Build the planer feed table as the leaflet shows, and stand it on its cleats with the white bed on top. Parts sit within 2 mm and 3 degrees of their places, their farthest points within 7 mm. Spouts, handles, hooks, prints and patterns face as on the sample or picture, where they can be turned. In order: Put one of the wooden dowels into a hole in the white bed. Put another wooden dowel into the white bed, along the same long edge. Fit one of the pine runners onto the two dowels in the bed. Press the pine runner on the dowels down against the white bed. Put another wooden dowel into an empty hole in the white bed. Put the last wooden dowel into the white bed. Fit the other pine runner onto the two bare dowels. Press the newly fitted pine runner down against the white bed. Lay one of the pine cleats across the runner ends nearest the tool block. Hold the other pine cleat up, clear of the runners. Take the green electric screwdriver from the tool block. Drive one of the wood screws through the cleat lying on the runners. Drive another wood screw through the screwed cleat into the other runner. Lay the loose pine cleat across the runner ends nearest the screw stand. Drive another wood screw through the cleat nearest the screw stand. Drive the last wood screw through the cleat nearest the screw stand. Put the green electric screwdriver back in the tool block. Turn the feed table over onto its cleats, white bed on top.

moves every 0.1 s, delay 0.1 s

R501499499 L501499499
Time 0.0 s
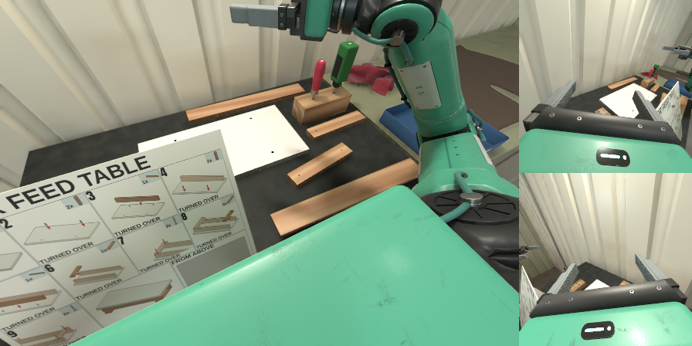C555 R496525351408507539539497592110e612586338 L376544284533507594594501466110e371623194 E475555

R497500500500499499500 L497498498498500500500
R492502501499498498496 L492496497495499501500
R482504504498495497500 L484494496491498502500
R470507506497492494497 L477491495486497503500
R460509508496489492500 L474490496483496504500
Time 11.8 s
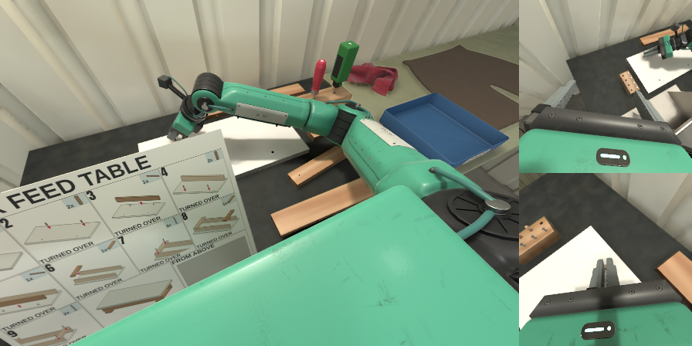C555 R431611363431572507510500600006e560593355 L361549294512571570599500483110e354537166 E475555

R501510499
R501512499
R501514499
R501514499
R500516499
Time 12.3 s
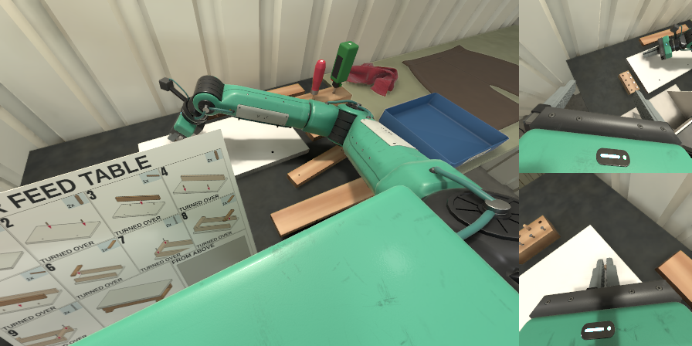C554 R431612363430571507510500600006e561593355 L361550294512571570599500483110e354537167 E475555

R500518499
R501500500500500500500
R501500500499500499500
hold
R501500499500500499500
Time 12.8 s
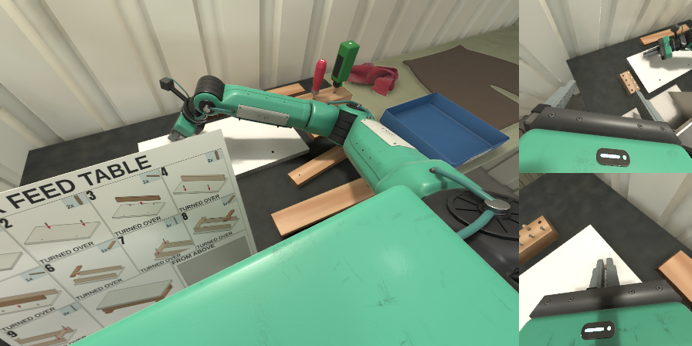C555 R431612363430571507510500600006e561593354 L361550294512571569599499483110e354536166 E475555

hold
hold
R501500499500500499516
R501500498
R501500498500500499500
hold
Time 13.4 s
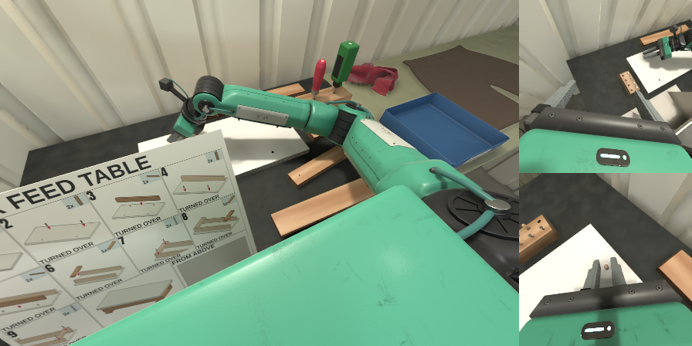C555 R431613363431572507510500600022e561593354 L361549294512571570599500483110e354537166 E475555

hold
R501494500
R501488500
R499481497500499499500
R496475494500498499506
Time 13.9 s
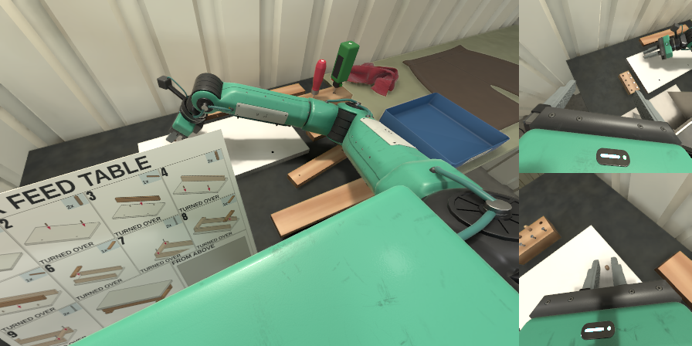C555 R431610363431572507510500600022e560591355 L361549294512571570599500483110e354537166 E475555

R488478485500495500500
R481486476500491500506
R473493467500488499500
R469495463500486499507
R467497459500485500500
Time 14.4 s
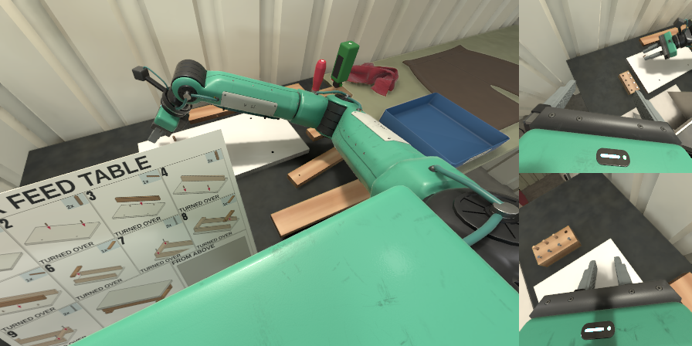C555 R423602353432574498497500600034e550587356 L361549294512571570599500483110e354537166 E475555

R467498458499485500505
R468497459499485500500
R468496460500486500500
R472497464500487500500
R477498470500489500500
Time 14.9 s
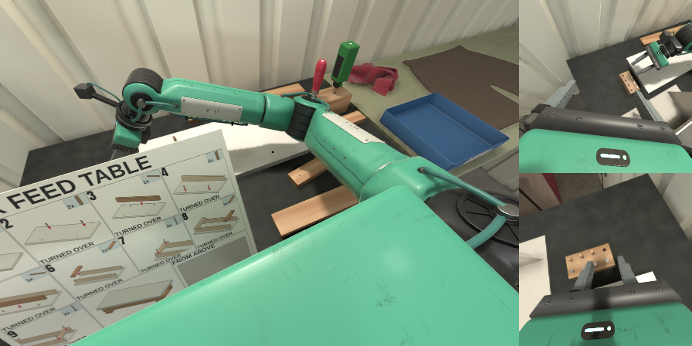C555 R405601331436574479470501595046e529586353 L361549294512571570599500483110e354536166 E475555

R485498480500493501500
R493498489500497501500
R498499495500499500500
R500499498500499500500
hold
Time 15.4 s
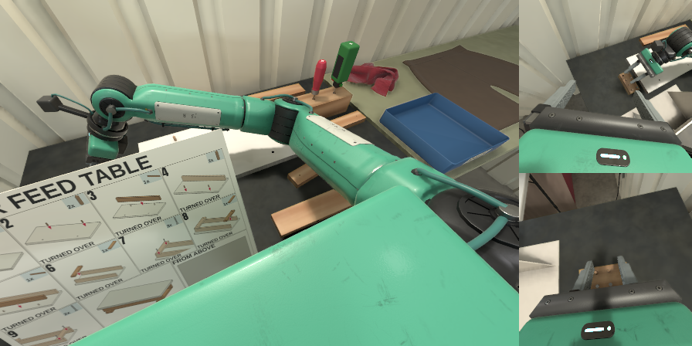C555 R397600321439574472458501591046e519585350 L361549294512571570599500483110e354536166 E475555

hold
hold
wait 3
R502502500500500500488
R502507501500500501474
R503512501
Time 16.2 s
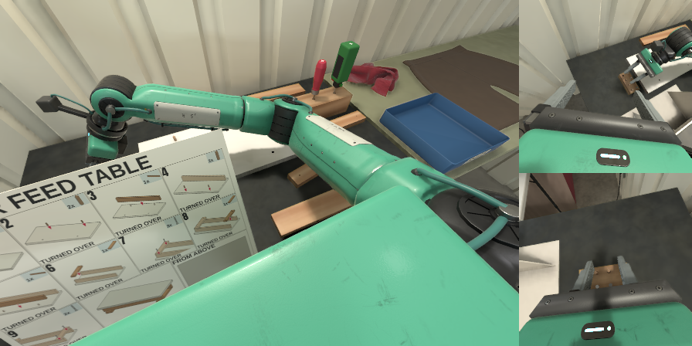C555 R397601321439574471458501591037e519585350 L361549294512571570599500483110e354536166 E475555

R503516501500501501500
R502517500
R502515500
R501510500
R501505500
